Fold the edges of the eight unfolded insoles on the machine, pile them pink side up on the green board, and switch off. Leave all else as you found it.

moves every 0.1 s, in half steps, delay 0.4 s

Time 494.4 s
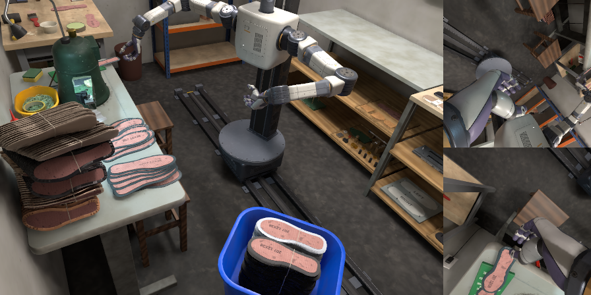C541 R369730720423553463543585531021t515529625i521565625m504565625r488565622l472567609e457668777 L545699578458497591512401502040t515481625i521426625m504426625r488425622l472423609e644675571

hold
hold
hold
hold
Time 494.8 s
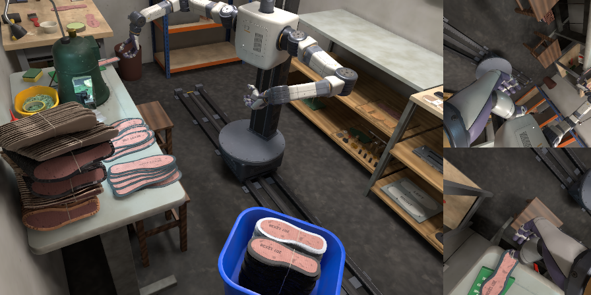C541 R369730721427556462546582533021t515529625i521565625m504565625r488565622l472567609e457668777 L545699578458497591512401502040t515481625i521426625m504426625r488425622l472423609e644675571

hold
hold
R488500492 L524526466482488498500
R477500486499500502500 L548554434463478496500
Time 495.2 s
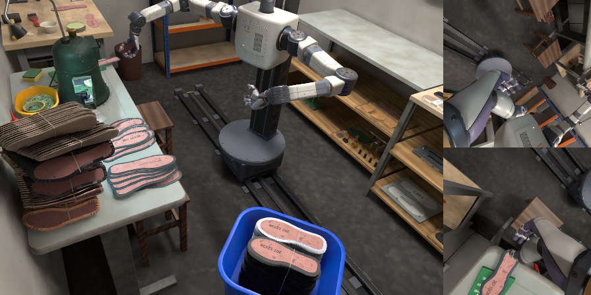C541 R369730721426556462546582533021t515529625i521565625m504565625r488565622l472567609e457668777 L545699578458497591512401502040t515481625i521426625m504426625r488425622l472423609e644675571

R473500480 L566566413453472494500
R472498482 L569560416454476492500
R471502479 L578552417454478492500
R469502479 L583548419453480490500
